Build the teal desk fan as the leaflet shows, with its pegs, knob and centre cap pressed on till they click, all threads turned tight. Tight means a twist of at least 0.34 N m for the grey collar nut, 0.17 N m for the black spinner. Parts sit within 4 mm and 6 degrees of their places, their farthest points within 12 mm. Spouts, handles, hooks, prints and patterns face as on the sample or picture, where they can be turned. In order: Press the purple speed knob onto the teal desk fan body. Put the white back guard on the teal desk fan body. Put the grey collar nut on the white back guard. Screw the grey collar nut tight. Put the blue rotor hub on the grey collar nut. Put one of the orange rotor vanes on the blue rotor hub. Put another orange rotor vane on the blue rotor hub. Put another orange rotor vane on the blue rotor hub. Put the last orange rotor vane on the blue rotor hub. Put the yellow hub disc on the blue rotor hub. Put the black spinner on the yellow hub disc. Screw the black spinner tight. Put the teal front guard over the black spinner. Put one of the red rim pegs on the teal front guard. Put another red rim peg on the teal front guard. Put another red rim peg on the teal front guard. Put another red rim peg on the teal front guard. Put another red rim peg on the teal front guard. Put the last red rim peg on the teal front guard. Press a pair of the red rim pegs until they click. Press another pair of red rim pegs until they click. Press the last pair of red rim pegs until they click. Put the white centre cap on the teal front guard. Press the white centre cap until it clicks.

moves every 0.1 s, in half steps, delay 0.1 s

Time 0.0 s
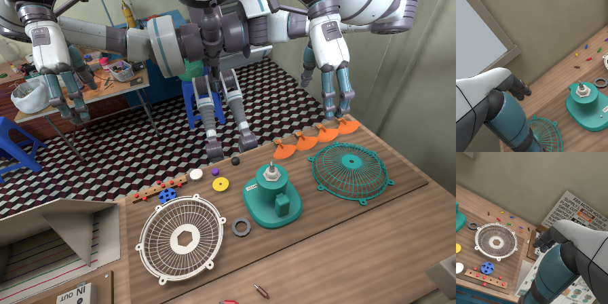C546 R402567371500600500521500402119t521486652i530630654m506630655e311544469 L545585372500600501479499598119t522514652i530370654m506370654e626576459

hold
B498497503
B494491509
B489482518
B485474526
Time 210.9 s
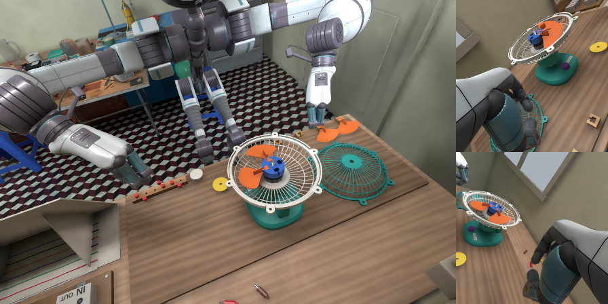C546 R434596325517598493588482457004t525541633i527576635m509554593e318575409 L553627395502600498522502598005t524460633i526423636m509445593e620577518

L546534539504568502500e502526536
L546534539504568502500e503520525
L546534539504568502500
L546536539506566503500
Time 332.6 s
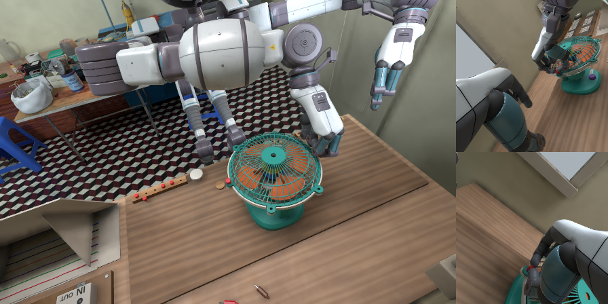C546 R540612351491600502533505406000t524543633i527570635m509555579e420555381 L586596379492599485541517589038t522482653i522402655m509446592e619573518

hold
Rt501504498i501496498
Rt501500500i500499500
Rt500499500i500501500
Rt500499500
Rt500499500i500502500
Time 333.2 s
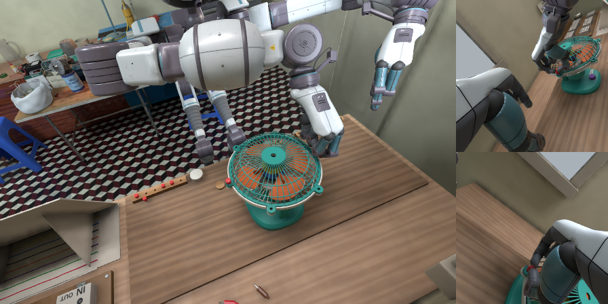C546 R540612351491600502533505406001t524542633i527570635m509555579e420555380 L586597379492599485541517590038t522482653i522402655m509446592e619573518

Rt500499500
Rt500495500i499506500m500500501
Rt501493501i499508500m500499507
Ri499506500
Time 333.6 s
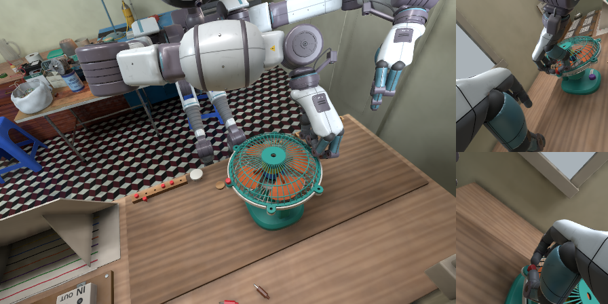C546 R540613351491600502533505406005t524539633i527574635m509555579e420556380 L586597379492599485541517590038t522482653i522402655m509446592e619573518

Rt500499500m500500507
R500494500t500502500m500500507
R500484500t500503500i500499500m499500507
R500472500
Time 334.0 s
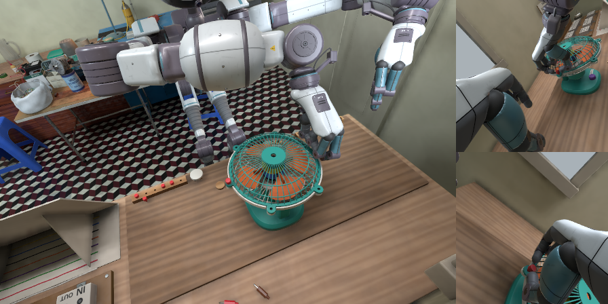C546 R540612351491600502533505406009t524537633i526579635m509554589e420556380 L586597379492599485541517590038t522482653i522402655m509446592e619573518

R500460500
R500454500m500500501e503476508
R500456500e501472510
R500468502e501478508
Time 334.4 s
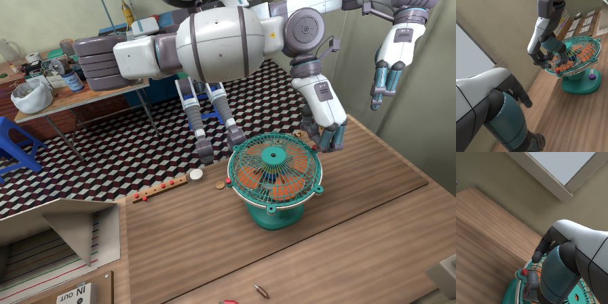C546 R540605351491600502533505406007t524538633i526578635m508554592e420553382 L586597379492599485541517590038t522482653i522402655m509446592e619573518

Re502494502
hold
R500502498
hold
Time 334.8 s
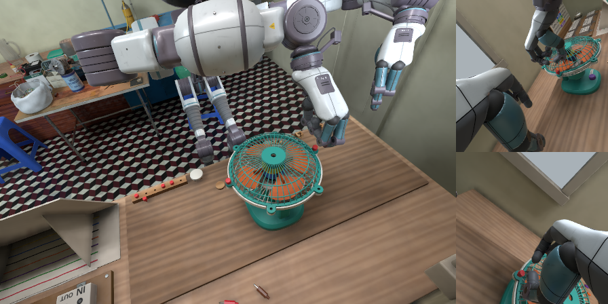C546 R540602351491600502533505406007t524538633i526578635m508554593e420550382 L586597379492599485541517590038t522482653i522402655m509446592e619573518

R498498500t500499500i500502500
R486492500
R468482500498502500500
R440468499498504502500t500499500
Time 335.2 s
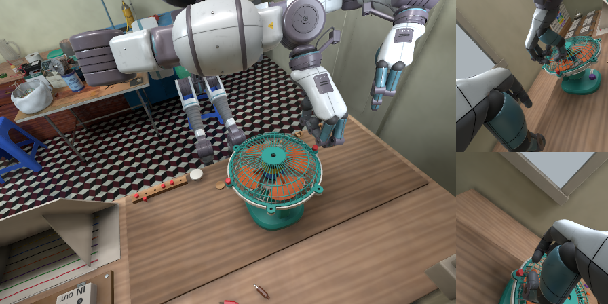C546 R538601351491600502533505406009t524537633i526580635m508554593e420550382 L586597379492599485541517590038t522482653i522402655m509446592e619573518

R416458499498506502500e429476502
R400456499e411474504
R396464499500506502500e405480506
R392482498500506502500e403492505
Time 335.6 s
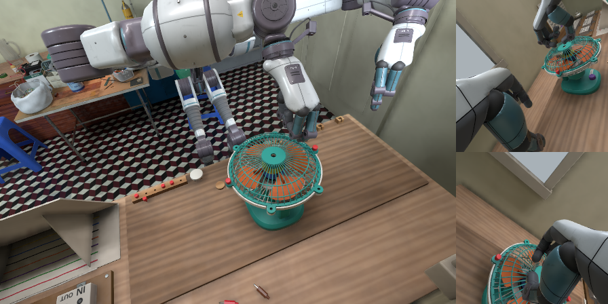C546 R521593351490600501530504405009t524537633i526580635m508554593e406546383 L586597379492599485541517589038t522482653i522402655m509446592e619573518

R392504498500506502500e403502505
R394526498498506502500e401514505
R396538499498506504500e407520506
R398548499500506504500e411528506
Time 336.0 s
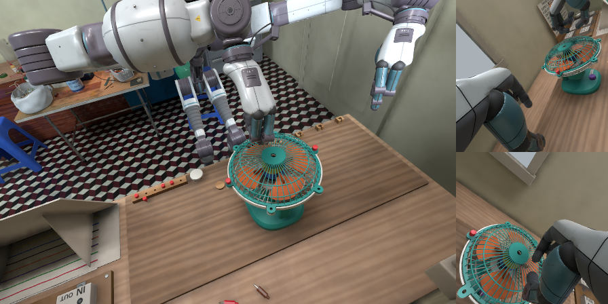C546 R500595351490599499526502403010t524537633i526580635m508554593e386546384 L586597379492599485541517589038t522482653i522402655m509446592e619573518

R400548497500506502500e410528510
R401550499500506502500e408530514
R400550499500506502500e411530518
R400550499500506504500e413534521
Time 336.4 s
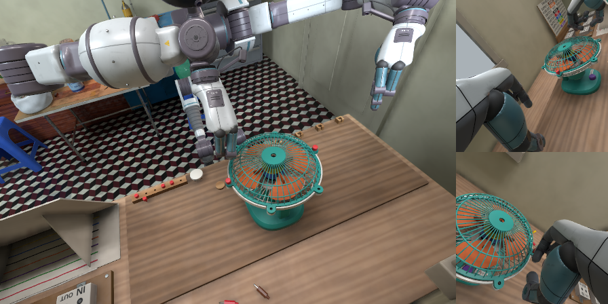C546 R480604351489599499522501402010t524537633i526580635m508554593e367552386 L586597379492599485541517589038t522482653i522402655m509446592e619573518

R400550499498506504500e413536525
R401552499498506502500e412538529
R401548499498506502500e410536534
R400548499500506502500e413536539
